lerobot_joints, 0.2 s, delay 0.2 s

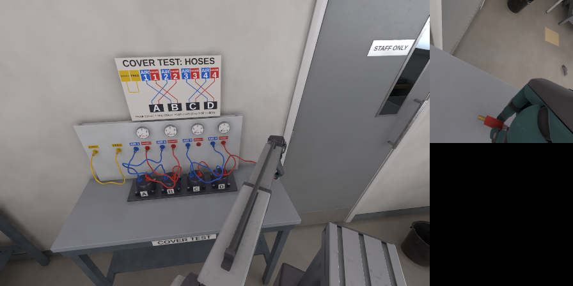R joints 89 85 287 -10 -92 75, 51 -747 908, 44 26 -86, -86 -17 -49, 0, tips 16 43 122, 15 67 123, 6 35 75, -8 29 65, -17 31 57. Torso joints 699. Base. Head -64 35. Camera -10 89 1696, 35 -74 -58, -90 -43 0
{"j1.pos": 89.4, "j2.pos": 85.4, "j3.pos": 286.8, "j4.pos": -9.7, "j5.pos": -91.6, "j6.pos": 74.5, "grip.pos": 0, "thumb_x.pos": 15.6, "thumb_y.pos": 43.1, "thumb_z.pos": 121.7, "index_x.pos": 15.4, "index_y.pos": 67.2, "index_z.pos": 122.8, "middle_x.pos": 6.4, "middle_y.pos": 34.9, "middle_z.pos": 75.2, "ring_x.pos": -7.9, "ring_y.pos": 28.5, "ring_z.pos": 65.1, "little_x.pos": -16.8, "little_y.pos": 31.0, "little_z.pos": 56.7, "t1.pos": 698.8, "forward.pos": 0.0, "left.pos": 0.0, "turn_left.pos": 0.0, "pan.pos": -64.3, "tilt.pos": 35.2}

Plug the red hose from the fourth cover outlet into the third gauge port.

{"j1.pos": 88.7, "j2.pos": 85.5, "j3.pos": 264.4, "j4.pos": -15.0, "j5.pos": -90.0, "j6.pos": 85.0, "grip.pos": 0, "thumb_x.pos": 15.8, "thumb_y.pos": 52.5, "thumb_z.pos": 117.7, "index_x.pos": 16.3, "index_y.pos": 59.6, "index_z.pos": 121.3, "middle_x.pos": 6.9, "middle_y.pos": 33.7, "middle_z.pos": 71.4, "ring_x.pos": -8.0, "ring_y.pos": 29.2, "ring_z.pos": 63.0, "little_x.pos": -16.3, "little_y.pos": 30.5, "little_z.pos": 58.1, "t1.pos": 698.8, "forward.pos": 0.0, "left.pos": 0.0, "turn_left.pos": 0.0, "pan.pos": -64.3, "tilt.pos": 35.2}
